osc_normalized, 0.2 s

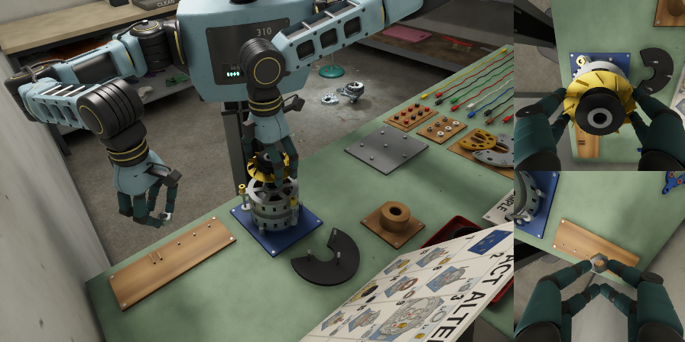R 474 -230 168, 0 0 -100, 83 -55 0, 19, tips 18 -17 130, 19 18 130, -19 7 127, -19 -6 126. L 384 0 168, 0 1 -100, 87 49 0, 85, tips 19 51 132, 19 -51 132, -19 -50 132, -19 51 132. Base. Camera 917 -51 611, -76 3 -65, 11 99 -9

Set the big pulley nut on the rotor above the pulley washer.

[0.001, 0.000, 0.004, 0.000, 0.000, 0.000, 0.93, 0.000, 0.000, 0.000, 0.000, 0.000, 0.000, 0.000, 0.000, 0.000, 0.000, 0.000, 0.000, 0.000, 0.000, 0.000, 0.000, 0.000, 0.000, -0.26, 0.000, 0.000, 0.000, 0.000, 0.000, 0.000, 0.000, 0.000, 0.000, 0.000, 0.000, 0.000, 0.000, 0.000, 0.000]
